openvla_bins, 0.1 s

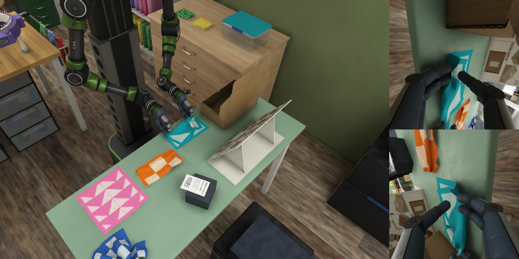R -144 3 1518, 50 85 18, -48 10 87, 12, tips 0 -15 145, 12 14 146, -12 14 146. L -25 -84 1593, 51 84 18, 48 -10 -87, 12, tips 0 15 145, 12 -13 146, -12 -14 146. Base. Camera 1204, 2 -64 -77

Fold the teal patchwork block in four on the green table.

127 127 128 128 128 128 40 128 126 128 128 129 128 128 129 128 128 127 128 128 128 129 39 128 129 128 128 127 128 128 127 128 128 128 128
